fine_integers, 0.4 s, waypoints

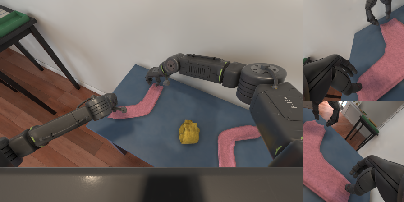R 570 -8 175, -1 0 -100, 42 91 0, 24, tips 13 21 105, 18 58 106, 3 57 105, -10 58 103, -23 60 92. L 434 174 175, 0 0 -100, -99 -10 0, 24, tips 13 -21 104, 18 -57 106, 4 -58 105, -10 -58 102, -23 -60 92. Base. Head 0 60. Camera 120 1 776, 50 0 -87, 0 -100 0
56951,-843,17473,-6753,-30630,31,2377,1250,2107,10465,1760,5760,10569,308,5729,10543,-998,5753,10250,-2300,5997,9155,43437,17388,17471,23308,-21013,-51,2400,1278,-2096,10426,1752,-5735,10583,350,-5778,10499,-1047,-5779,10218,-2324,-5993,9173,0,0,0,-17,10486

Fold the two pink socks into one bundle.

56881,-741,13913,-6659,-30730,4,2364,1257,2142,10462,1763,5755,10570,307,5724,10546,-996,5756,10248,-2260,6011,9195,43295,17535,13971,23314,-21013,-32,2361,1284,-2115,10402,1752,-5731,10584,352,-5783,10495,-1050,-5776,10221,-2318,-5981,9172,10,1,4,-27,10487
